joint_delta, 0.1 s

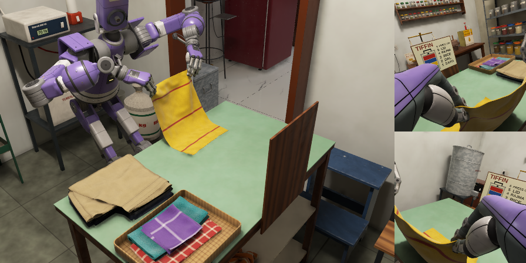R joints 107 68 -59 132 75 -52 52, 480 -102 1038, 11 47 -88, 90 33 30, 0, tips 15 43 125, 22 51 126, 3 50 126, -12 47 122. L joints 160 73 -119 130 84 -33 49, 481 130 1039, 12 -47 -88, -89 33 -30, 0, tips 16 -42 125, 22 -51 126, 7 -50 127, -12 -47 121. Torso joints 347. Base. Camera 1602 -1059 1766, -57 62 -54, 75 66 -2

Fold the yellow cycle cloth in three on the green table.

R502492499488503498493500t505535480i497477489m502487493 L496492502488508503492500t503464481i497523489m498512493
